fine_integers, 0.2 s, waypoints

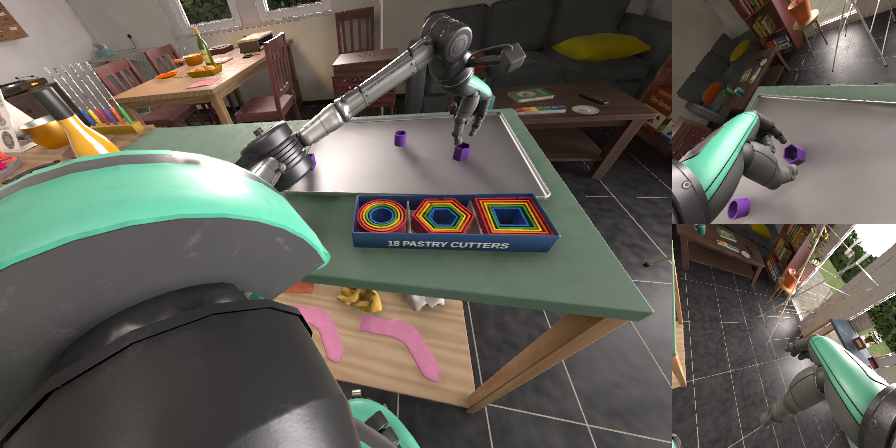R 462 -259 366, -1 0 -100, 100 0 -1, 96, tips 15 -12 123, 21 106 124, 4 106 125, -13 107 122, -28 104 102. L 621 372 68, -1 -2 -100, -100 -6 1, 22, tips 15 -21 124, 15 -73 125, 6 -44 74, -10 -40 66, -22 -39 60. Base. Head 57 40. Camera 119 71 354, 30 64 -70, 83 -54 -14
46168,-25902,36568,-22200,-22200,97,9600,1493,-1205,12306,2111,10566,12424,394,10633,12532,-1255,10669,12162,-2815,10436,10222,62138,37224,6828,22752,-21321,80,2210,1484,-2118,12423,1530,-7303,12510,631,-4351,7398,-973,-4004,6637,-2150,-3891,5984,0,0,0,9949,6964

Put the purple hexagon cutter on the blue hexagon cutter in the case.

46157,-25900,36570,-22196,-22197,98,9600,1492,-1200,12307,2113,10562,12425,393,10631,12533,-1256,10666,12164,-2815,10434,10224,62811,37654,5983,22874,-21311,91,2227,1496,-2103,12419,1523,-7320,12512,628,-4353,7409,-973,-4005,6646,-2133,-3893,5993,4,9,-3,9928,6950
